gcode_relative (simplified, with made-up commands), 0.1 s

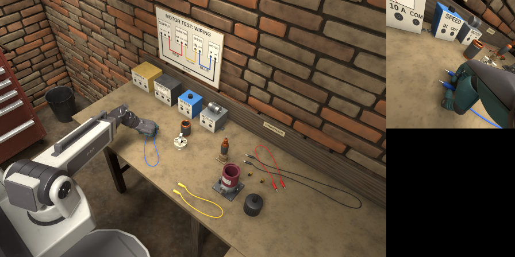R 593 178 850, 11 13 -99, 78 -63 0, 7, tips 18 29 104, 18 66 105, 6 36 87, -9 31 78, -18 32 70. Base. Camera 23 -653 1957, 50 46 -74, 69 -73 1

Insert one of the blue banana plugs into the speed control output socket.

G91 G1 X0.1 Y0.7 Z-1.1 A0.0 B0.0 C0.0 S7.3
